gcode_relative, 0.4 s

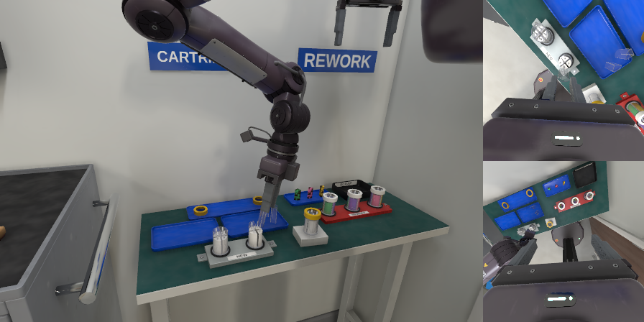R 443 30 496, 0 0 -100, 0 -100 0, 110. L 328 256 131, -3 17 -98, 84 -53 -12, 25. Base. Camera -216 367 439, 94 -8 -34, -8 -100 2

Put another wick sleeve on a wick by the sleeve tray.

T2 G91 G1 X0.9 Y0.9 Z-9.2 A0.0 B0.0 C0.0 S23.1
